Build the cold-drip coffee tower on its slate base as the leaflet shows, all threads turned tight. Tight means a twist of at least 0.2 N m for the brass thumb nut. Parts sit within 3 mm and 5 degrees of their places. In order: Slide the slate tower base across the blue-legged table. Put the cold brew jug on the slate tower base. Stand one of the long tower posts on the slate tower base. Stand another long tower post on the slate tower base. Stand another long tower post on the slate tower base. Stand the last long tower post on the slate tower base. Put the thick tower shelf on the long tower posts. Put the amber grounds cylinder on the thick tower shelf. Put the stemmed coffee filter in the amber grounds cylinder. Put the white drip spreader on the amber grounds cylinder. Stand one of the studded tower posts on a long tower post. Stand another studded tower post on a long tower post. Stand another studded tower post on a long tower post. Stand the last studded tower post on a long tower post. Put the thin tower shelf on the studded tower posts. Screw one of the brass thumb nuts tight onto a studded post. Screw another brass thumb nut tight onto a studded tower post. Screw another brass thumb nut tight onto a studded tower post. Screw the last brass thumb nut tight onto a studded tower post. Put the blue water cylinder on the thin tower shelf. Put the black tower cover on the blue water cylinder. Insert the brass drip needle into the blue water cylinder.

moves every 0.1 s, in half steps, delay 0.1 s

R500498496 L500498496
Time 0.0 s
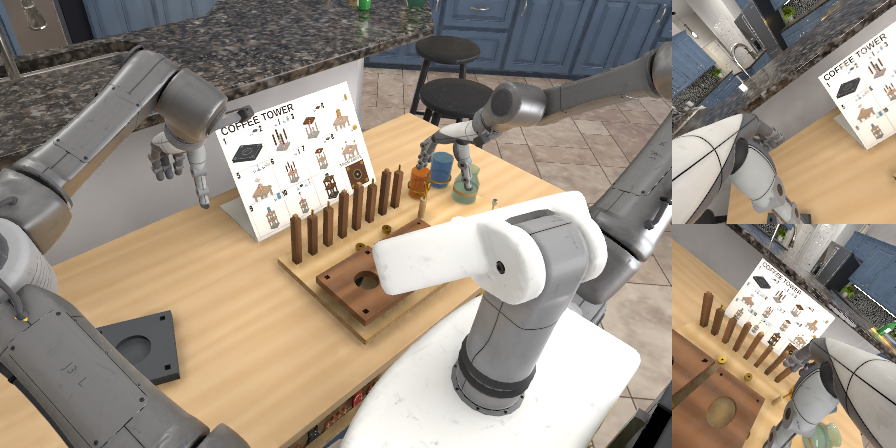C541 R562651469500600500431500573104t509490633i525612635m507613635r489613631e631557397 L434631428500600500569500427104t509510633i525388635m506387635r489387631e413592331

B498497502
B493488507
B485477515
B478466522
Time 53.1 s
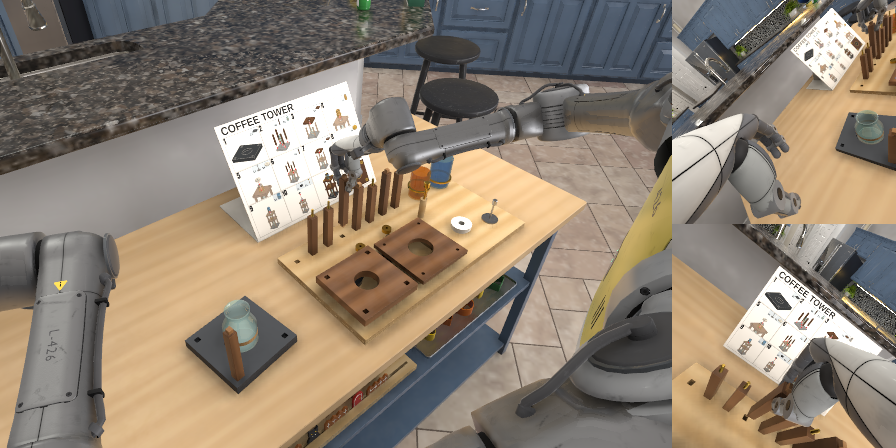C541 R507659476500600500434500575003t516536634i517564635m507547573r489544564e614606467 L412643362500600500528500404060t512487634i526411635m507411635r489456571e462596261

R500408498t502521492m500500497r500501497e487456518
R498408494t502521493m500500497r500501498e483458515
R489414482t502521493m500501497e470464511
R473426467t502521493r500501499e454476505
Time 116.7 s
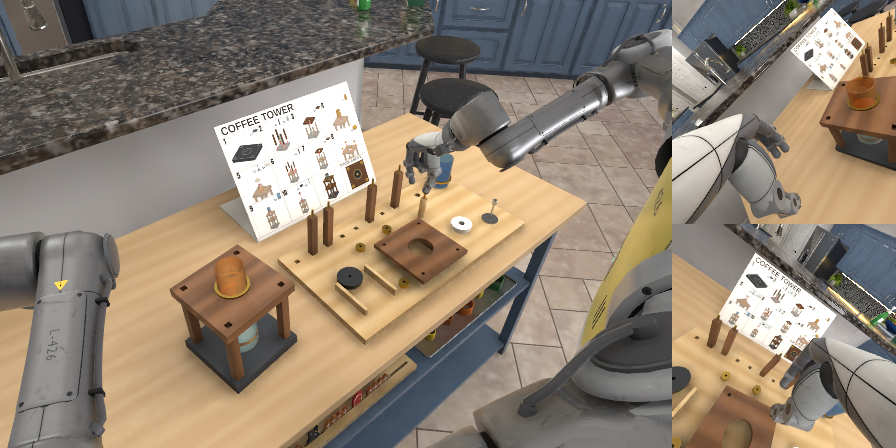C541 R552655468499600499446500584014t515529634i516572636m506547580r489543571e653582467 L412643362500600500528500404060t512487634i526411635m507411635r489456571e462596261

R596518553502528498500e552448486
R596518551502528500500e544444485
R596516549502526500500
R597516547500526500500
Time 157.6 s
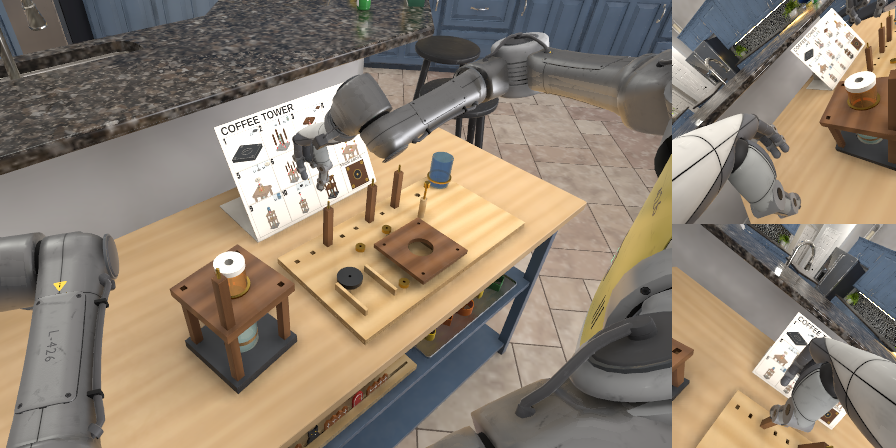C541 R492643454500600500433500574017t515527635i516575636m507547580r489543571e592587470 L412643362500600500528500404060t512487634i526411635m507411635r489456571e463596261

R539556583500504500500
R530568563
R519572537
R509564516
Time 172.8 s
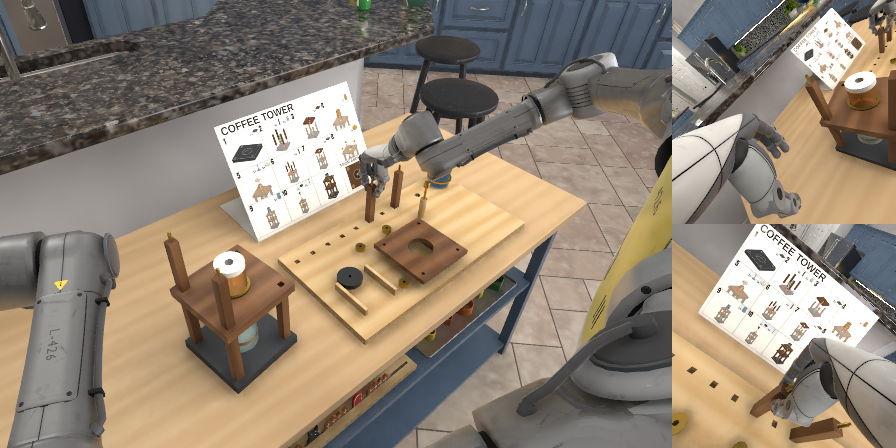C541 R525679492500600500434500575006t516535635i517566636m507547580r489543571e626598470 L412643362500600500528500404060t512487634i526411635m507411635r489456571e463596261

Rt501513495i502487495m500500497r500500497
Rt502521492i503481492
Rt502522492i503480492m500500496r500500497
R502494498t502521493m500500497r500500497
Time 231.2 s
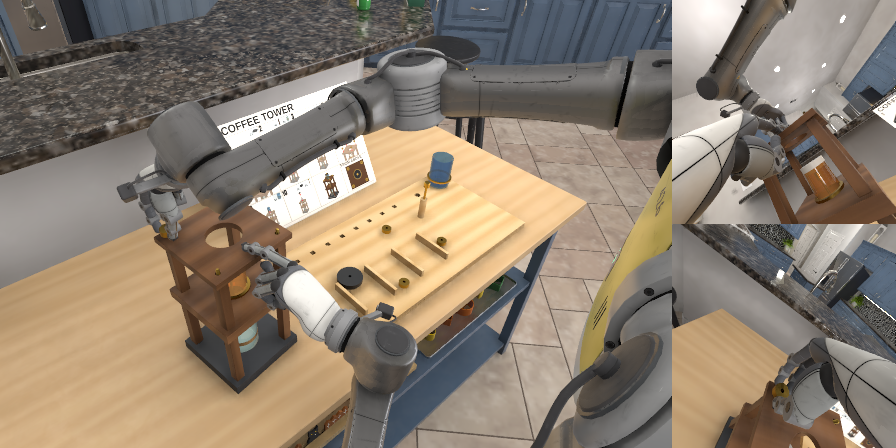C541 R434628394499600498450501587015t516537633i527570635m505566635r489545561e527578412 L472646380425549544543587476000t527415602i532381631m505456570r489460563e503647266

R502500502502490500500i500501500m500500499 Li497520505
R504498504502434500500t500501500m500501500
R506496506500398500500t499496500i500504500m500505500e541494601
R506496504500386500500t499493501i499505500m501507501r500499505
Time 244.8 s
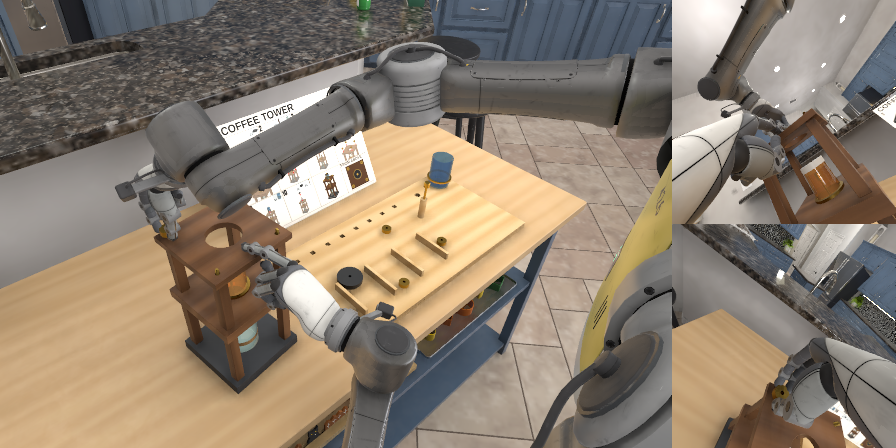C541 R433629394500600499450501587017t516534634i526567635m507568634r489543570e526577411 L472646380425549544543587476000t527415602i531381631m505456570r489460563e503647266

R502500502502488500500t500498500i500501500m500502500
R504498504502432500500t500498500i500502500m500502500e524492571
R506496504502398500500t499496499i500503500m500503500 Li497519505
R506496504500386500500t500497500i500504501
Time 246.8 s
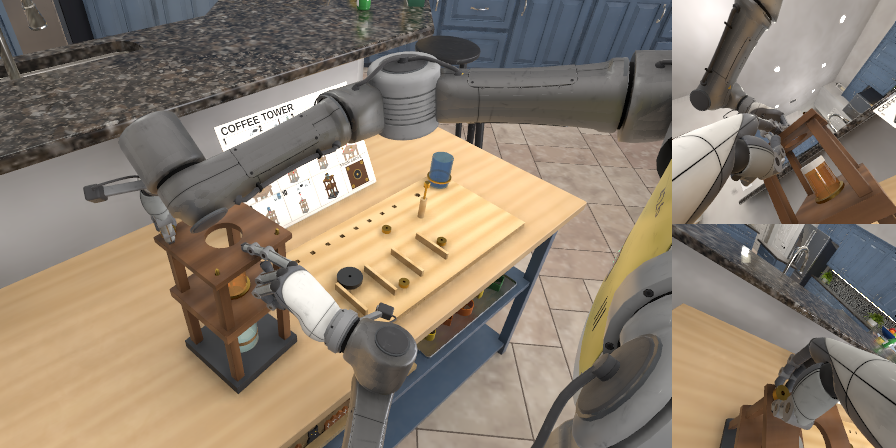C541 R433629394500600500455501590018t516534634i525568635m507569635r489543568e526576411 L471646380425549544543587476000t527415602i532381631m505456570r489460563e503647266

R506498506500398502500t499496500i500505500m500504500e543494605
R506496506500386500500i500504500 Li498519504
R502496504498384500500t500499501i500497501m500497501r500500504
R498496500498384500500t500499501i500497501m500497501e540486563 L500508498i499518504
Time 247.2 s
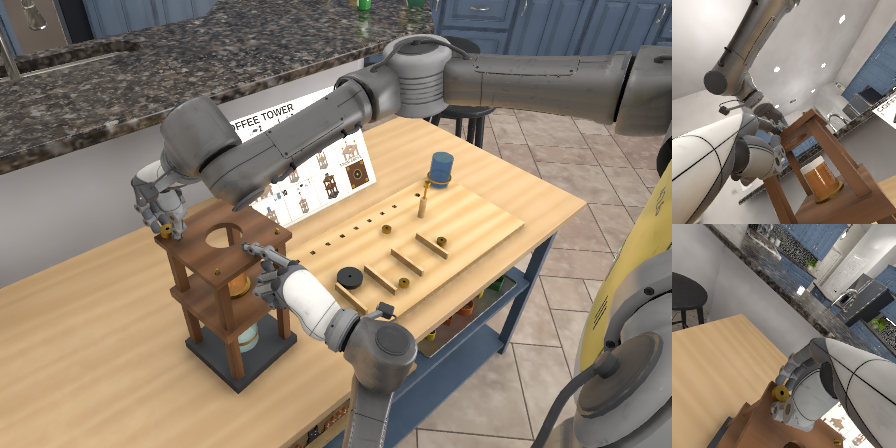C541 R434629395501600501409500542026t515530634i525571635m507573635r489543568e535575431 L472646380425549544543587476000t527415602i531382631m505456570r489460563e503647266

R498496500498410502500i500496500m500496500
R500498502496454502500t501509498i500495498m500496498
Rt503526491i498487496m500489495r500500497
R502498498498498502500t500501500i500501500m500498500r500500499
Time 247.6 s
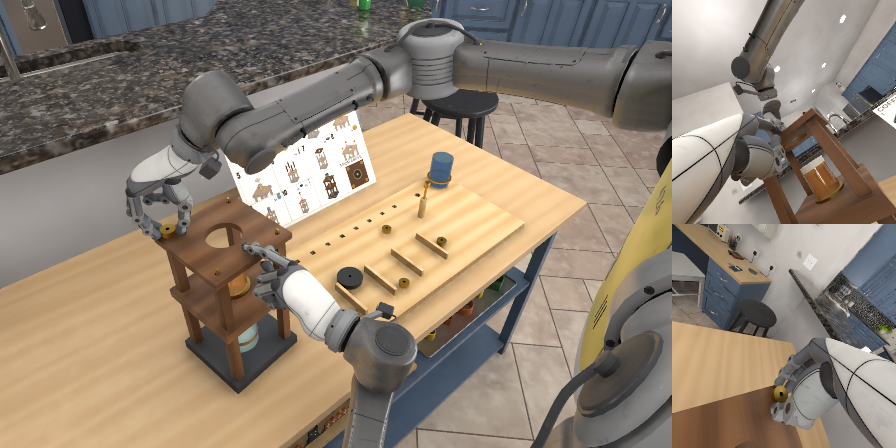C541 R433629395501600500400501491017t516533634i526566635m507566634r489543572e539573436 L472646380425549544543587476000t527415602i531381631m505456570r489460563e503647266

R502496498500524502500t501513496i498492498m500496499r500500499
R502496500500570500500t503527489i497484494m499489495r500501497 Li498519505
R502496498500602500500t503527489i498485494m499490495r500500497e466510447
R502496496500614500500t503528489i498483494m499489495r500500497
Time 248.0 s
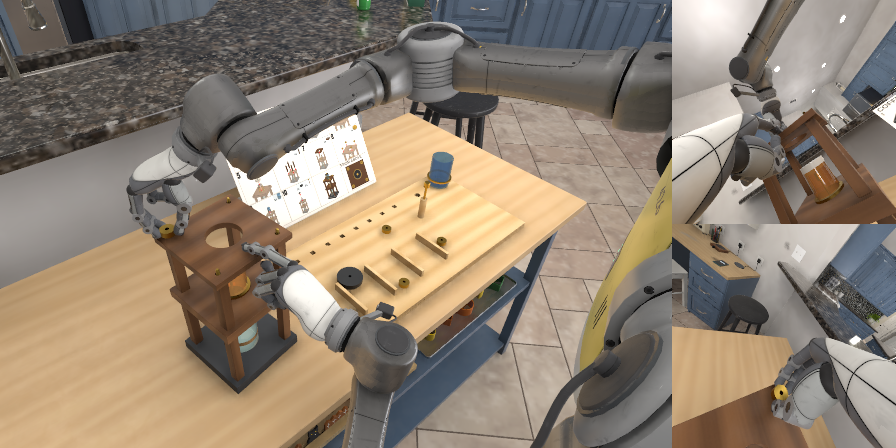C541 R433629395500600499403501523014t516535633i525567635m506564634r489544568e536575431 L472646380425549544543587476000t527415602i531381631m505456570r489460563e504647266

R504496496502616500500t501514496i499491498m500495498r500499500 Li499519505
R504498496502618500500t500499500i499500500m501501500r500500502e444506380
R504498496504592500500i499501500
R502500498504546498500t500499500i499501500m500501500
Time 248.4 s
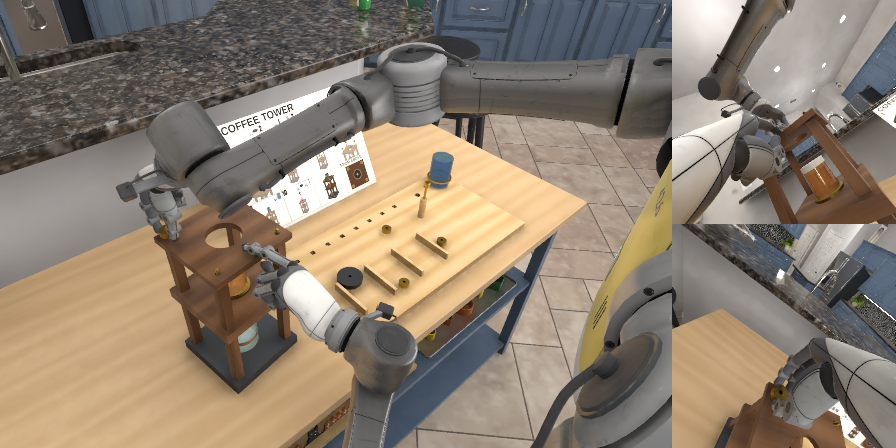C541 R434629394499600498451501587017t516533634i526567636m507565634r489543568e527576412 L472646380425549544543587476000t527415602i531381631m505456570r489460563e504647266

R502500502502488498500i499501500m500501500
R504498504502432500500t500500499i500501500m500501500e524492571
R506498506500398500500t500497499i500504499m500505500 Li498519506
R506496504500386500500i500504500 L502508502
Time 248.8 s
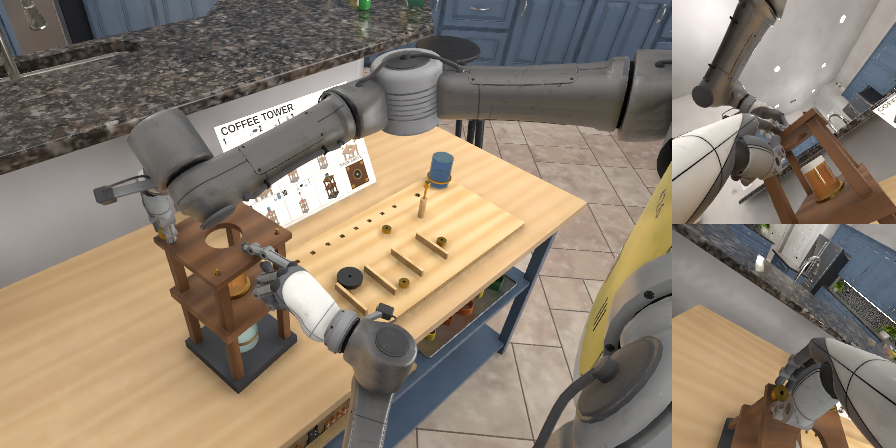C541 R433629394501600500426500568021t516532633i525570635m507568634r489544569e531575422 L472646380425549544543587476000t527415602i531381631m505456570r489460563e503647266

R502496502498384500500t500502501i500496500m500499501r500500503e547490584
R500498502498384500500t500502501i501496500m500498501 Li499518505
R498496502498410502500t500503501i501495500m500497501r500500502
R500500502496454504500i500499500m500500501
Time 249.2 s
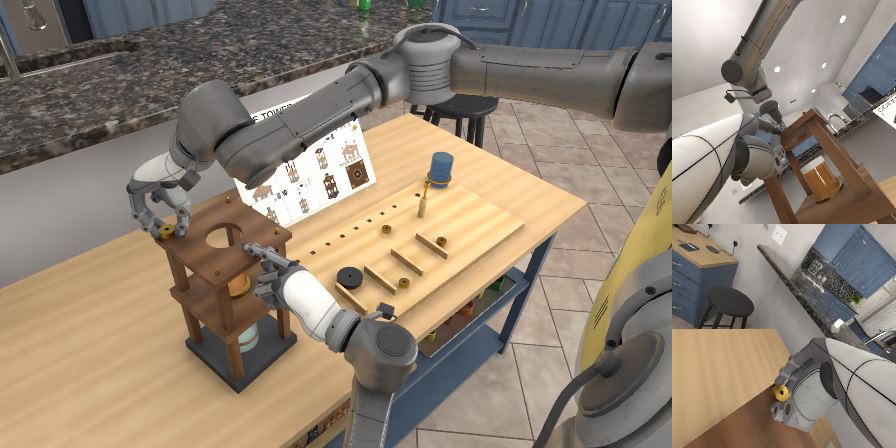C541 R433629395501600501400501503020t515532634i526568636m507568635r489543572e538573435 L472646380425549544543587476000t527415602i531381631m505456570r489460563e504647266

Rt501516495i498492497m500494497r500500498 Li498518505
Rt503531487i497485494m499486493r500500497
Rt502524491i498488495m500490495r500500497
Rt501521493i498488496m500492497r500500497 Li499517504
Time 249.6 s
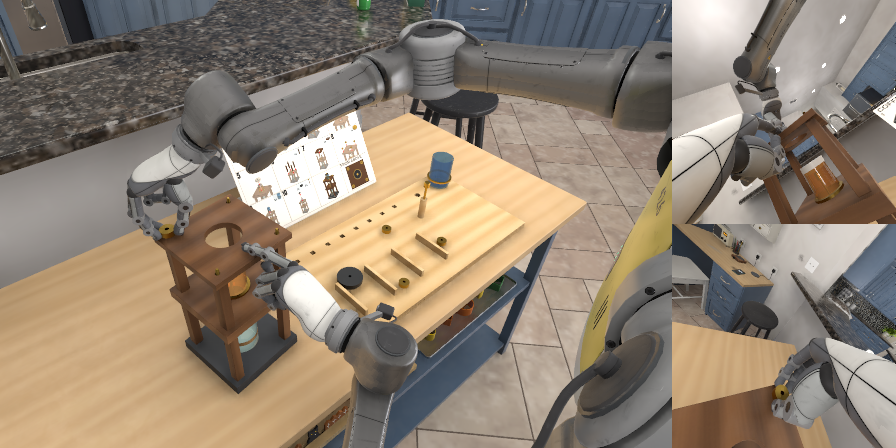C541 R433629395500600500400500491014t516536633i525566635m506566634r489544569e539573436 L472646380425549544542587476000t527415602i531381631m505456570r489460563e504647266

Rt501522492i498487496m500491497r500500497
Rt501521492i498488496m500492497r500500497 Li499518504
Rt501519493i498489496r500500497 Li498520504
R502498500500526498500t500516495i498491497m500494498r500501497
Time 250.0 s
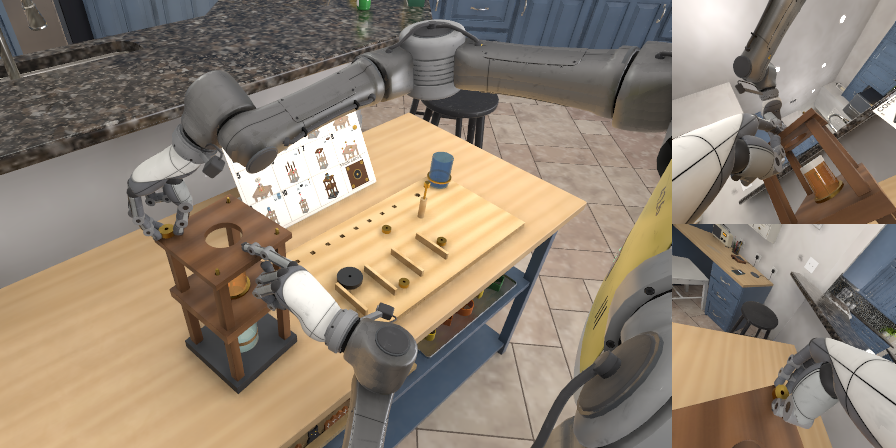C541 R433629395500600500400500491014t516535633i526566635m507566634r489544565e539573436 L472647380425549544543587476000t527415602i531380631m505456570r489460563e504647266

R502496500500570498500t500515495m500495498r500501497
R502496500502602500500t500515495r500501497e468504449 Li498520505
R502496498502614500500t500517494m499494497r500501498 Li499521505
R502494498502616500500t500509498i499495499m500497499r500501500
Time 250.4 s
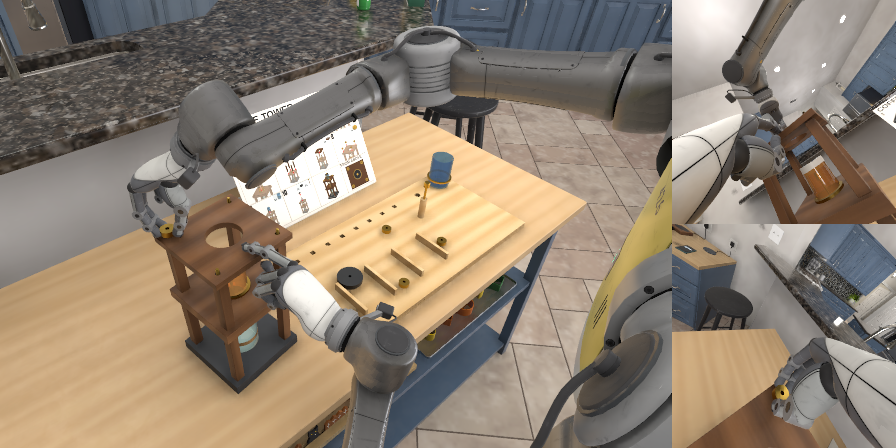C541 R433629395500600499410501543015t516535634i525566635m507566634r489545562e533575427 L472646380425549544543587476000t527415602i531381630m505456570r489460563e504647266

R502496498502616500500t500500501i501500500m501500500r500499502
R504498498504590500500t500499500i500501500m501501500
R504500498504546498500m500501500 Li498522505
R502500502504488500500t500500499i499501500m499501500e498490504 Li497522506
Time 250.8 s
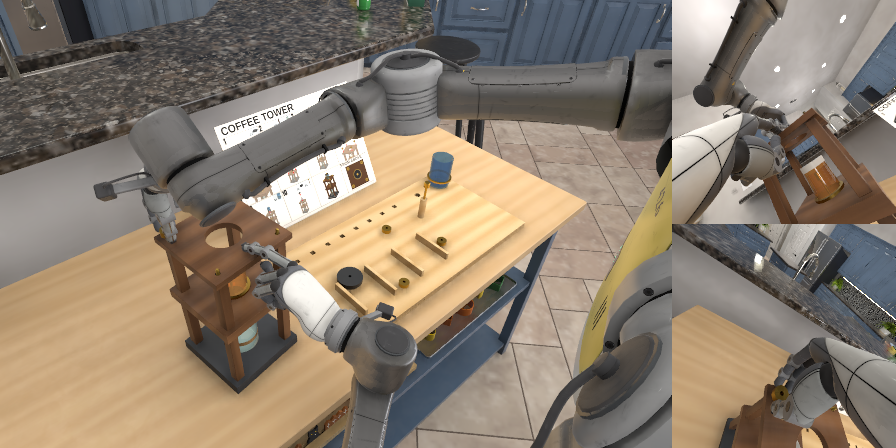C541 R433629394500600499459501591019t516532634i526568635m507567635r489544563e526577409 L471646380425549544543587476000t527415602i532381630m505456570r489460563e504647266

R504498504502434500500i500501500
R506498506500398500500t499496500i500505500m500505500
R506496504498386500500t499495500m500506500r500500504 Li497521505
R502496502498384500500t500502500i500496500m500497500r500499508e545488583
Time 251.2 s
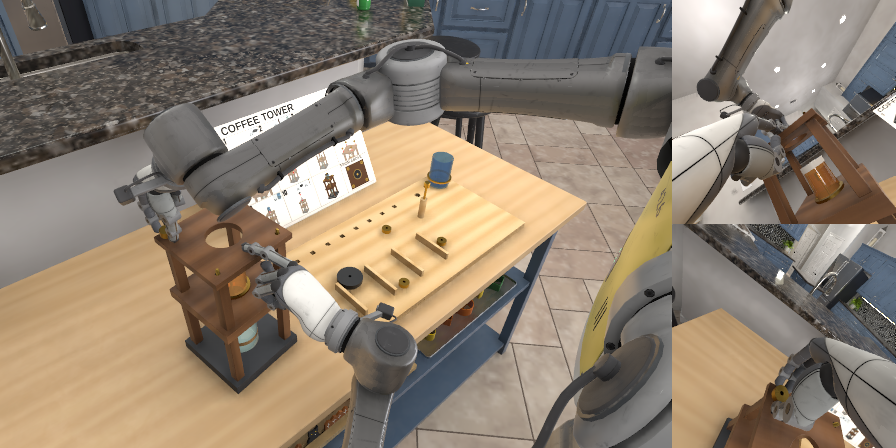C541 R433629395500600500420500560024t515530634i526571635m507571635r489544563e533575427 L472646380425549544542587476000t527415602i531381631m505456570r489460563e504647266

R500498502498384500500i500495500m500496500
R500498502498408502500i500495500m500496500r500500504 Li499521505
R500500502498454504500t501503500m500498500
R502500502498486502500t501515496i499492498m500493498r500500499
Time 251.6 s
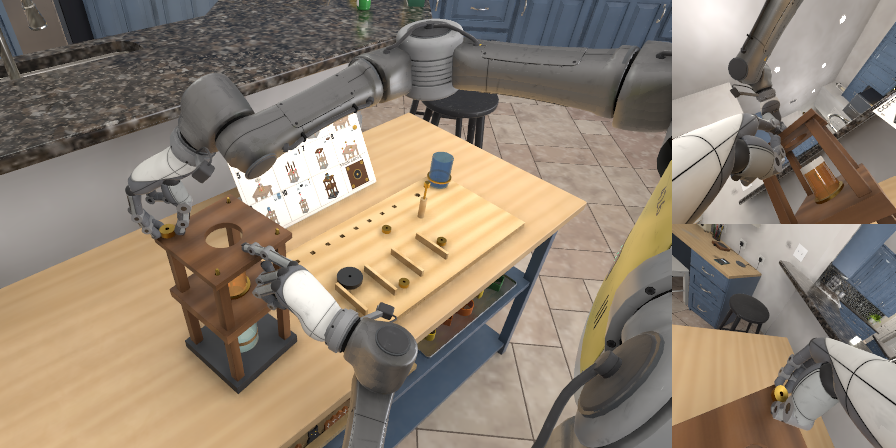C541 R433628395500600501400500493019t515532634i526567636m507568635r489543571e539573436 L472646380425549544543587476000t527415602i531381631m505456570r489460563e504647266

R502500500498498500500t503531487i498485494m499486493r500500497 L500506498
R502500500498526500500t505540481i497480492m499482491r500500497
R502498500498570500500t504534484i497483493m499484492r500500497e485506476 Li498521505
R502496498500602500500t503532486i496483493m500486494r500500497
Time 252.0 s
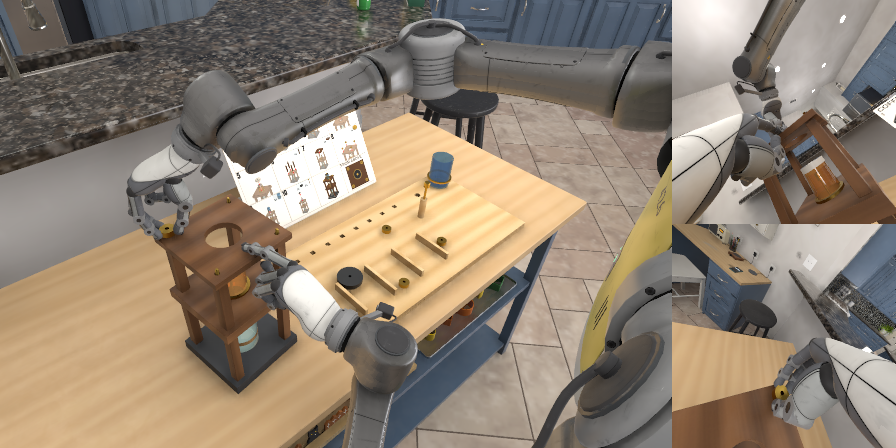C541 R433629395500600500400500505012t516536633i527565635m506564634r489543568e538573434 L472646380425549544543587476000t527415602i531382631m505456570r489460563e503647266

R500496498502614500500t502528488i496485494m500488495r500500497
R502496496502616500500t501515496i498492498m500494498r500500499
R502498496502616500500t500501500i501500500m500500499r500500502e446504382
R504500498504590500500t500500499
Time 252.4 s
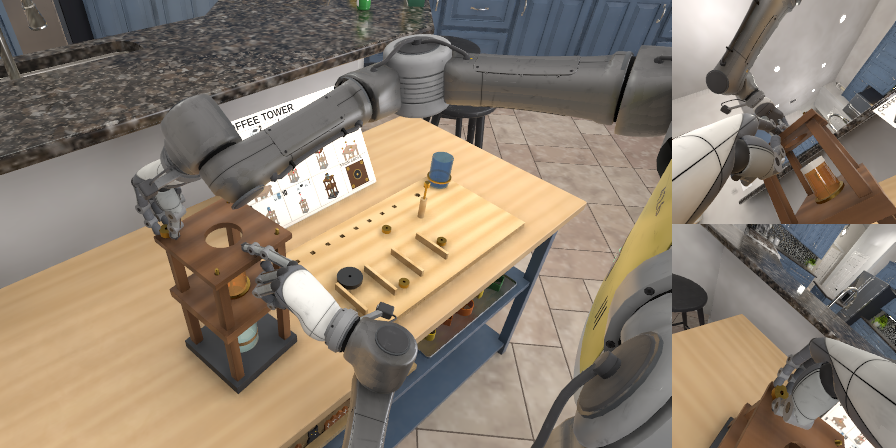C541 R433629395500600498435501576014t516535634i527566635m505564634r489543566e528576416 L472646380425549544543587476000t527415602i531382631m505456570r489460563e503647266

R502500498504546498500t500500499i500501499m500501499
R502500502502488498500i499501500 L502508502
R504498504502432500500t500500499i500502500m500501500
R506496506502398500500t499496500i500506500m500505501e541492601
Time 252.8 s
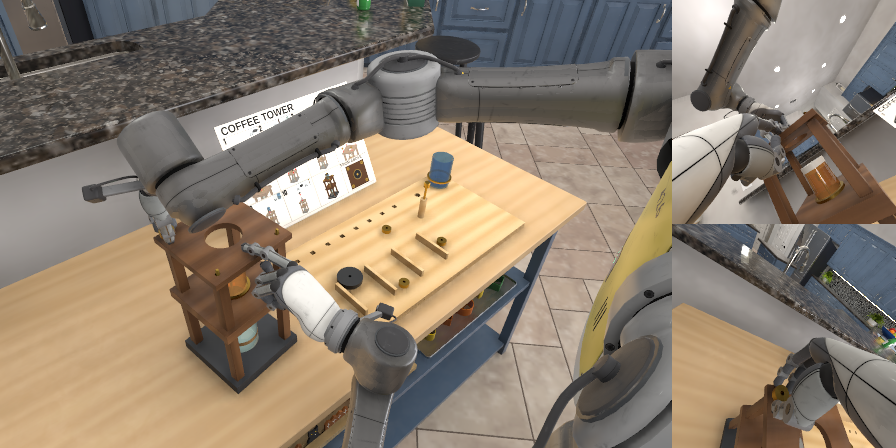C541 R433629394500600500442500581018t516533633i527567635m505566633r489543568e528576416 L472646380425549544543587476000t527415602i531382631m505456570r489460563e504647266

R506496506500386500500t499495500i499506500m501507501r500500502 L502506502i498520505
R502496502498386500500t499498501i498500500m501503501r500500504e547490584
R500498502496384500500t501517496i497489498m501492498r500500501
R500498502496408502500t500499501i499500500m501501501r500500502
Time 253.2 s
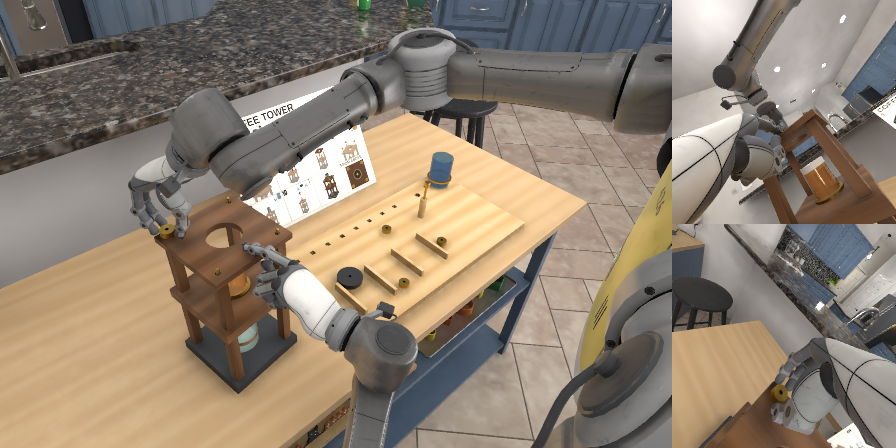C541 R433629395501600501401501512019t516533633i525568635m506569634r489543571e537573433 L472646380425549544543587476000t527415602i531382631m505456570r489460563e504647266

R500500502498454504500t499496501i500502501m500500501r500500501
Rt501511498i500495499m500496499r500501500
R502500498498498500500t503530489i498485495m499486494r500500497
R502498500498524500500t506543478i497478491m499480490r500500497e492498492 Li498519504
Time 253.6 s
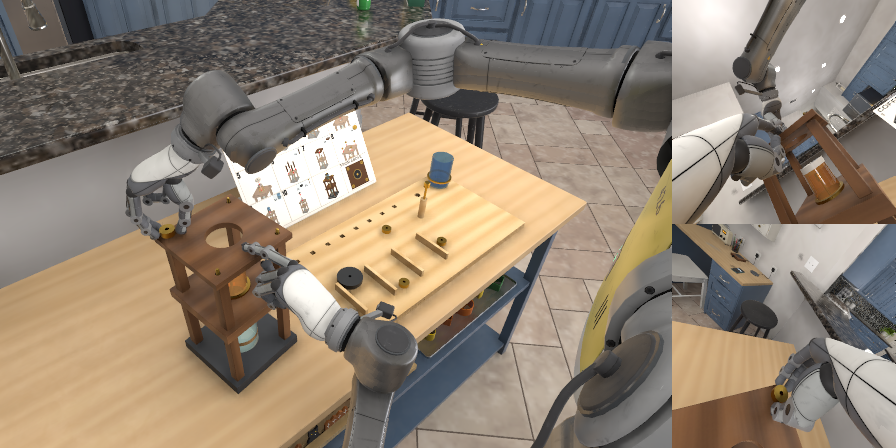C541 R433629395500600501400500492017t516534633i525568635m507567634r489544571e539573436 L472646380425549544543587476000t527415602i531382631m505456570r489460563e504647266

R502496500498570500500t504536482i497480492m499486493r500500497 Le492496502
R502494498500602500500t503532486m500491497r500500497
R502494498502614500500t503533485i496477491r500500497
R502496496502616500500t501518494i498488497m500497499r500500499 Li499518505
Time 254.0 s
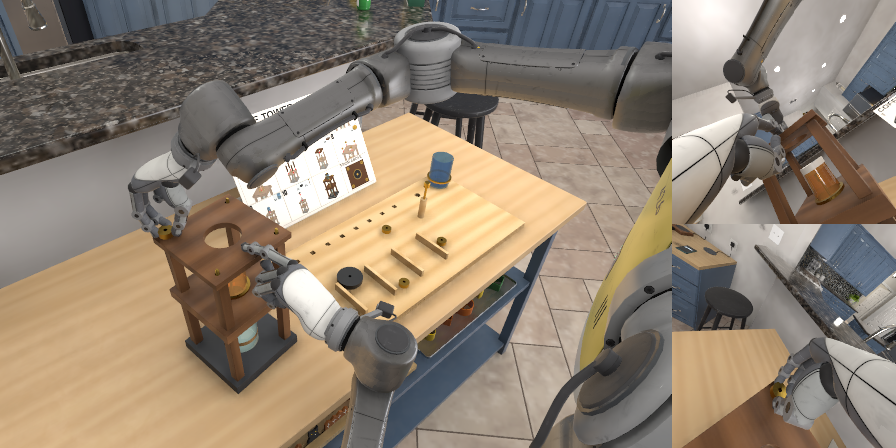C541 R434629395500600499409501543010t516537633i526568635m506559632r489544566e534575428 L472646380425549544543587476000t527415602i530382631m505456570r489460563e503647266

R500496496504616500500t500501499i500501500m500500499r500500502e446504380
R500498496504592500500t500500499m500501499 Li500518505
R500498498504546500500m500501499
R500498502502490500500t500502499i500501500m500502500
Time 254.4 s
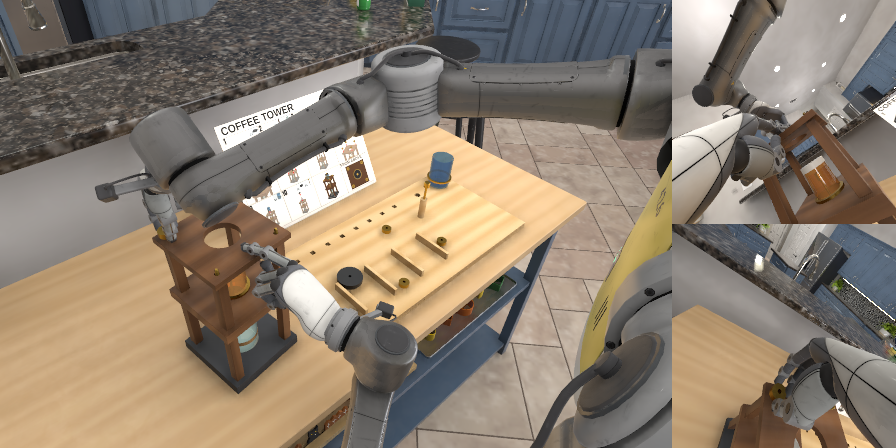C541 R433629394500600499459501591015t516534633i527569635m506560631r489544568e526576410 L471646380425549544543587476000t527415602i531381631m505456570r489460563e503647266

R502498506502434500500t500501499i500502500 L504508502
R504498508500398500500t500499499i500504500m500504500e541490601
R504496506500386500500i500503500m500505500e549484602 L504508502i498519504
R502494502500384500500t499496502i499496500m501508504r500500504
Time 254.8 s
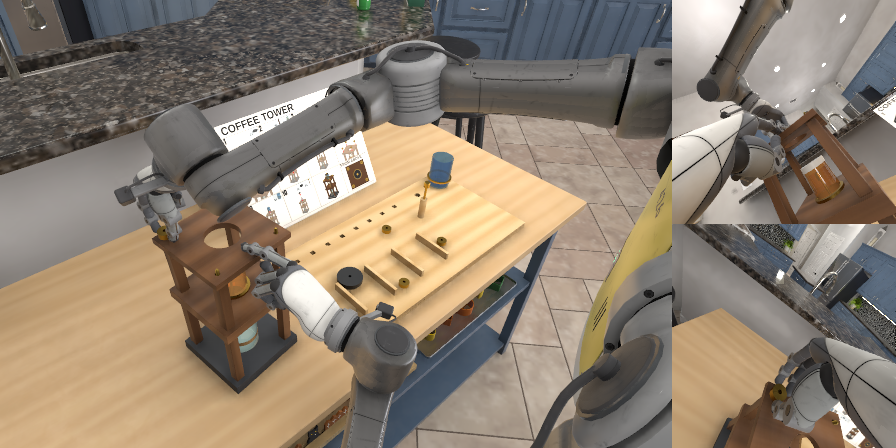C541 R433629395501600501414500552020t516532632i527573635m506565631r489544568e533574427 L472646380425549544543587476000t527415602i531382631m505456570r489460563e503647266

R500496500498384500500t499495502i499496500m501508504
R500498502496408502500i499496500 Li499518504
R500500504496454504500t501508499i499497500m500498500r500499500
R502502502498486502500t503527492i498489497m499488496r500500497
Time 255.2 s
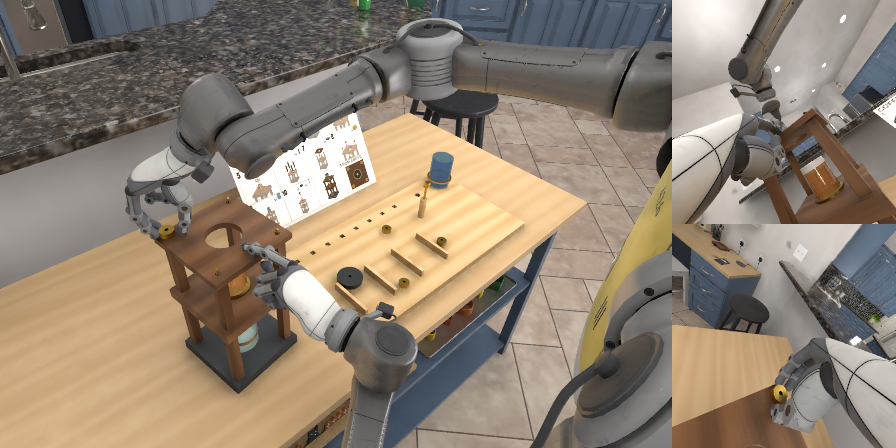C541 R433629395500600501400500493026t515528634i525568635m507572635r489544572e539572436 L472646380425549544543587476000t527415602i531382631m505456570r489460563e503647266

R504500498t500502500i500498500m500498500r500500499 Li498518505
R502498500500526500500t499495501i501500500m500499501r500500501
R502496500500570500500t501512497i499491498m500498500r500500501e479502471
R502496498500602500500t504532487i498484494m500487494r500500497
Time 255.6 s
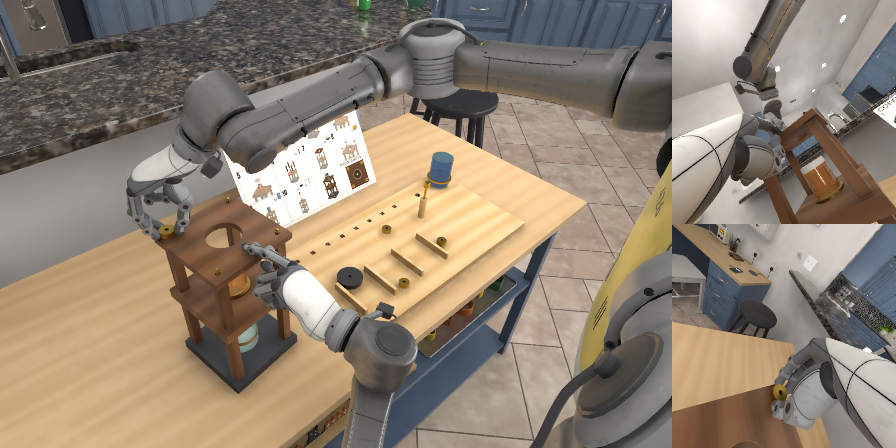C541 R433629395500600500400500505019t515531634i526567635m506567635r489543571e537573434 L472646380425549544543587476000t527415602i531381631m505456570r489460563e503647266

R502496498500614500500t505543479i496478491m499482491
R504498496502616500500t502521492i498489496m500492496r500500499
R502498496504616500500t500497501i499500500m500504502r500500503e446504380
R502498496504592500500i500501500m501506502
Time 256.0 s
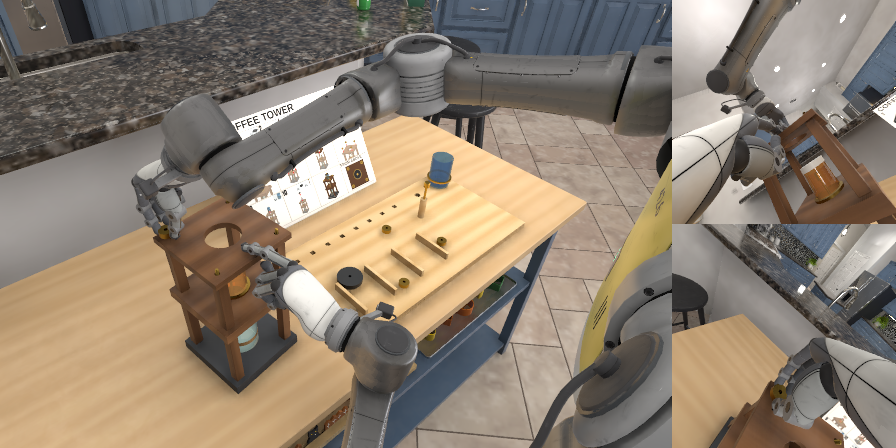C541 R434629395500600499435501576012t516535633i526567635m506561632r489543568e528575416 L472646380425549544543587476000t527415602i531381631m505456570r489460563e503647266

R500500498504548500500t500497500i500501500m500505502
R502500502502488500500i500501500m500503501
R504498506502432500500t500499500i500501500m500502500
R506496508500398500500t499497500i500503500m500504500e545490605
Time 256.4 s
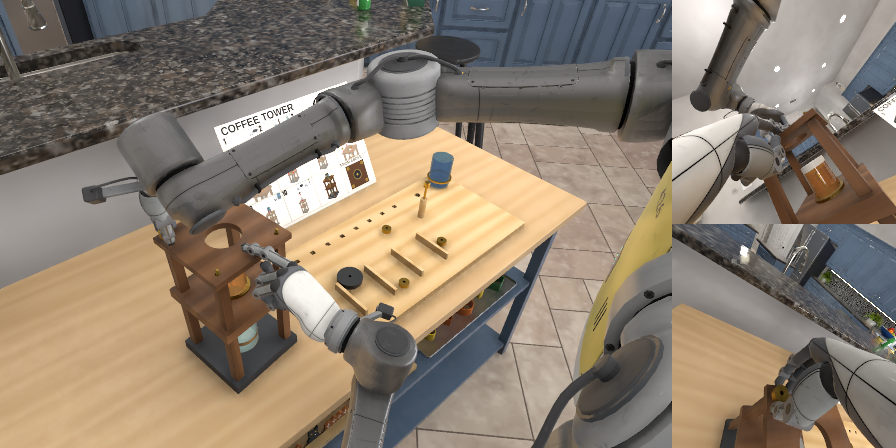C541 R433629394500600500449500586020t515531634i526568636m506567635r489543571e528575416 L471646380425549544543587476000t527415602i532381631m505456570r489460563e503647266

R504496504500386500500i500503500e549488600 L502508502
R502496502498384500500t500503501i500496500m501497501
R500496500498384500500i500495500m501497501 Li499519505
R500498502498410502500t501505500m500496500e523484539
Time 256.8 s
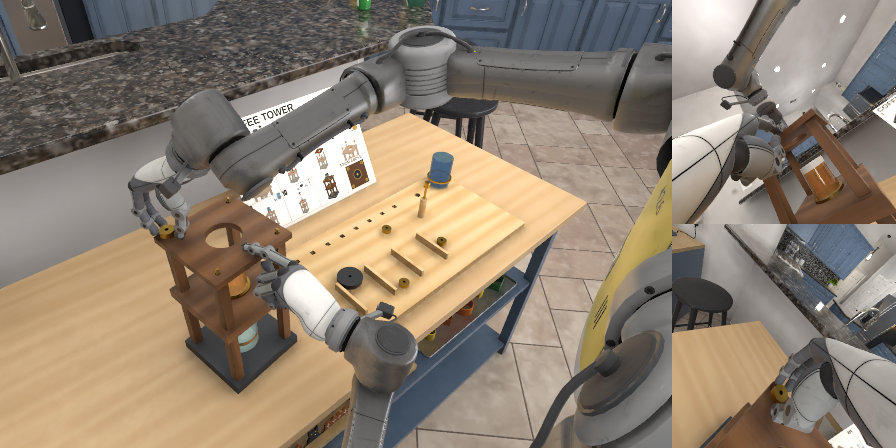C541 R433629395501600501402501522022t515531634i526568636m507568635r489543571e537573433 L472646380425549544543587476000t527415602i531381631m505456570r489460563e503647266

R502500504498454502500t501507498i500496499m500497499 Li499519505
R502500502t502517495i499491497m499493497r500500497
Rt502523492i498487496m499490496
Rt502521493m499492496r500500497
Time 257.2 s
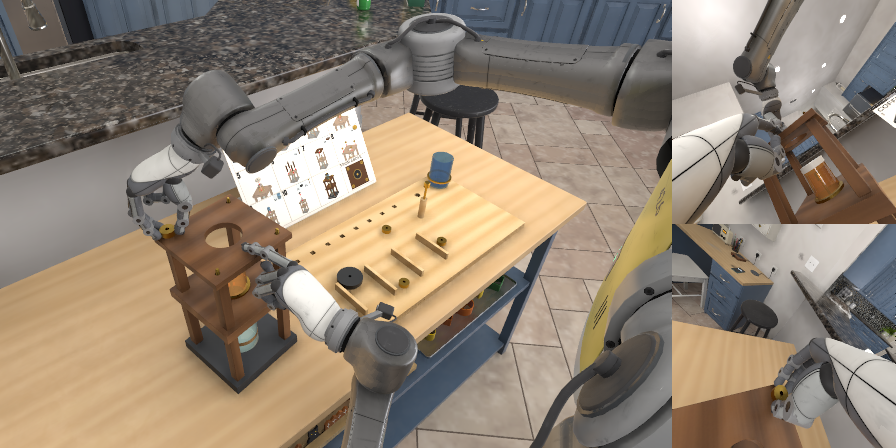C541 R433629395500600501400500491015t516534634i526567636m506565634r489543569e538571436 L472646380425549544543587476000t527415602i531381631m505456570r489460563e503647266

Rt502519493m500493497r500500497
Rt501517495i498489497m500495498r500500497
Rt501515496i498491497m500496499r500500497
Rt501514496i498492497m500497499r500501497 Li498520505
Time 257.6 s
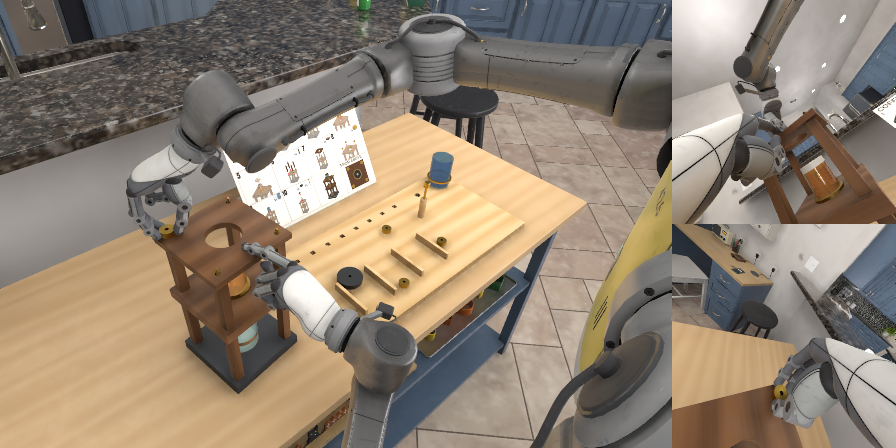C541 R433629395500600500400500492015t516534634i526566636m506564634r489543565e539571436 L472646380425549544543587476000t527415602i531381631m505456570r489460563e503647266

R504498500500524500500t500510497i498494498m500498499r500501497
R504498500500568500500t500507498i499495498m501499499r500501497
R504498498500602500500t500506499m501500500r500501498
R504498496500614500500t500507498i499494498m500499499r500502499
